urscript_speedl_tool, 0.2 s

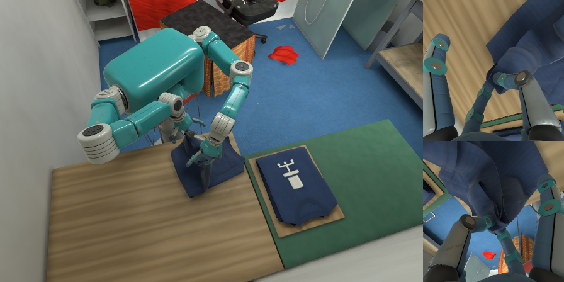R -98 893 560, 24 97 0, -44 11 89, 0, tips 0 -5 121, 75 0 122, 0 7 125, -76 0 122. L -29 892 423, -32 92 -23, -45 7 89, 0, tips 0 8 121, 75 0 122, 0 -4 124, -75 0 122. Base. Camera 1132, 0 86 50, 100 0 0

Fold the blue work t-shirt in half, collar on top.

speedl(in_tool([0.030, -0.006, -0.053, 0.02, -0.05, 0.00]), a=5) # right
rq_move(255) # right
set_thumb([0.000, 0.000, 0.000]) # right
set_index([0.000, 0.000, 0.000]) # right
set_middle([0.000, 0.000, 0.000]) # right
set_ring([0.000, 0.000, 0.000]) # right
speedl(in_tool([0.054, -0.001, -0.024, 0.01, 0.02, 0.00]), a=5) # left
rq_move(255) # left
set_thumb([0.000, 0.000, 0.000]) # left
set_index([0.000, 0.000, 0.000]) # left
set_middle([0.000, 0.000, 0.000]) # left
set_ring([0.000, 0.000, 0.000]) # left
set_base([0.000, 0.000, 0.00])
